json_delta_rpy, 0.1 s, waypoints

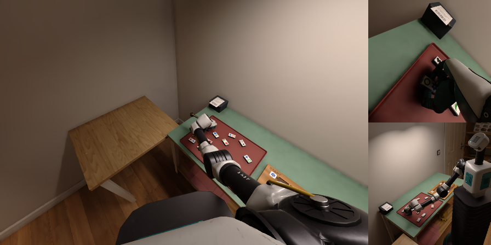R 597 -312 6, 0 0 -100, 61 -79 0, 13, tips 17 27 106, 17 66 108, 6 43 68, -10 40 61, -21 40 55. Base. Camera 69 -20 744, 64 -14 -75, -21 -98 0

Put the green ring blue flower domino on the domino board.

{"arm": {"position": {"x": 0.0, "y": -0.7, "z": 3.3}, "rotation": {"roll": 0.0, "pitch": 0.4, "yaw": 0.0}, "grip": 0.00, "thumb": {"thumb_x": 0.6, "thumb_y": 5.2, "thumb_z": -1.6}, "index": {"index_x": 1.0, "index_y": -5.7, "index_z": -2.3}, "middle": {"middle_x": 0.0, "middle_y": 0.0, "middle_z": -1.1}, "ring": {"ring_x": -0.1, "ring_y": 0.1, "ring_z": -1.3}, "little": {"little_x": -0.2, "little_y": 0.2, "little_z": -1.2}}, "base": {"forward": 0.0, "left": -0.1, "turn_left": 0.0}}
